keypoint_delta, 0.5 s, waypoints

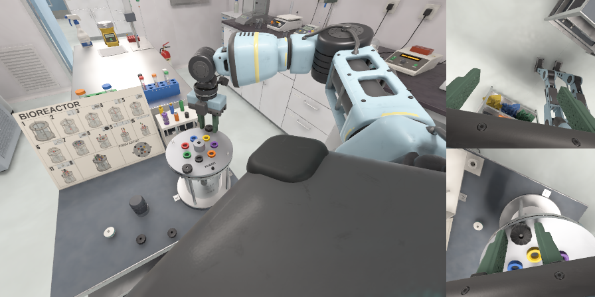R -49 395 493, 0 100 0, 91 0 -41, 39. L -442 234 -242, 0 100 0, 65 0 76, 110. Base. Head -49 45. Camera 620, 0 71 70, 100 0 0

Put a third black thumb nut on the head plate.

R497478496500501499500501499 L500500500500500500500500501 B500500500
